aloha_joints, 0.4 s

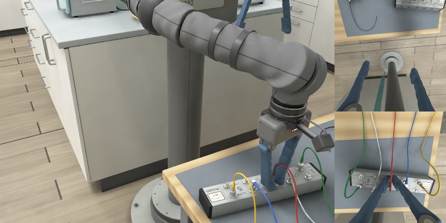R joints 88 13 -98 38 -115 100 -14, 716 -180 55, 0 0 -100, 14 -99 0, 10. L joints 113 19 -92 106 -102 109 -142, 416 2 262, 0 0 -100, -24 -97 0, 124. Camera 1103 -607 546, -77 37 -52, 43 90 -1
[1.973, 0.337, -1.603, 1.858, -1.786, 1.897, -2.479, 1.00, 1.528, 0.221, -1.714, 0.659, -2.009, 1.739, -0.239, 0.08]

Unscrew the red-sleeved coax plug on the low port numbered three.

[1.973, 0.338, -1.603, 1.858, -1.786, 1.897, -2.479, 1.00, 1.540, 0.218, -1.755, 0.658, -1.963, 1.721, -0.788, 0.16]
